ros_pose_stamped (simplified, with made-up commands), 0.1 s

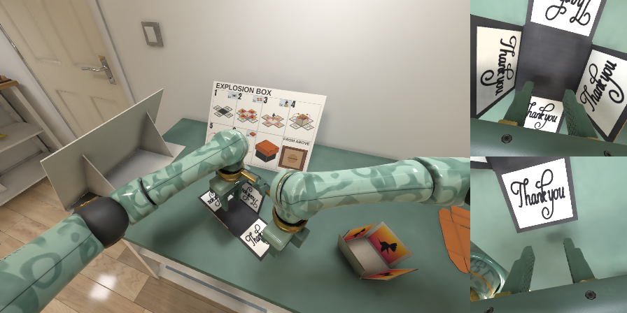R 374 -115 852, -1 -1 -100, 69 -72 0, 40. L 503 8 854, -1 0 -100, -69 72 1, 40. Base. Camera 172 -1 1326, 75 -1 -66, -1 -100 0
right_pose: {position: {x: 0.3738, y: -0.1146, z: 0.8522}, orientation: {x: 0.928, y: 0.373, z: -0.007, w: 0.004}}
right_gripper: {position: 0.0398}
left_pose: {position: {x: 0.5030, y: 0.0081, z: 0.8542}, orientation: {x: 0.374, y: -0.928, z: -0.003, w: 0.005}}
left_gripper: {position: 0.0402}
base: {forward: 0.0000, left: 0.0000, turn_left: 0.000}

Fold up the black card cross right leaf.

right_pose: {position: {x: 0.3763, y: -0.1156, z: 0.8257}, orientation: {x: 0.928, y: 0.373, z: -0.009, w: 0.008}}
left_pose: {position: {x: 0.5115, y: 0.0150, z: 0.8217}, orientation: {x: 0.373, y: -0.928, z: -0.002, w: 0.004}}
base: {forward: 0.0001, left: -0.0001, turn_left: 0.000}
